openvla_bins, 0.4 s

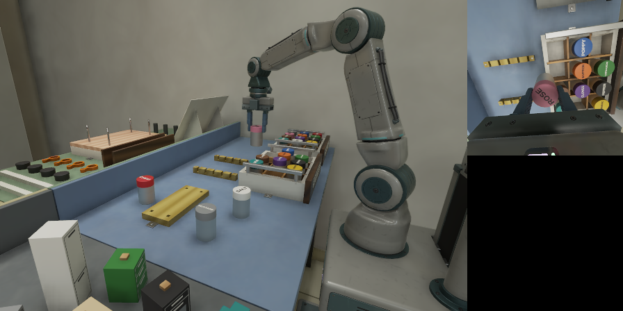R 91 -105 946, -1 95 30, 89 15 -44, 47. Base. Camera 363, 2 -95 -30

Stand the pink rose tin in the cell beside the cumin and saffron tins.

143 130 124 127 183 146 87 128 128 128
